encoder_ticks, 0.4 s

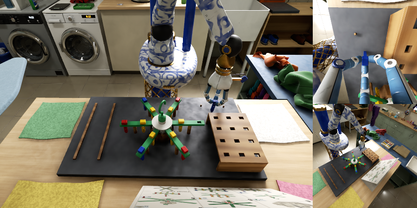R joints -8 27 32 117 -21 42 83, 388 230 87, 0 0 -100, 87 -50 0, 15, tips 0 -15 147, 15 9 147, -12 7 146. Torso joints 531. Base. Camera 967 -8 614, -73 -2 -69, -2 100 -1
1954,2353,2412,3381,1809,2521,2998,15,0,-15,147,15,9,147,-12,7,146,531,0,0,2048

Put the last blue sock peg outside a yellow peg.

1999,2298,2439,3351,1863,2594,2932,0,0,-10,144,8,4,143,-7,4,144,531,0,0,2048
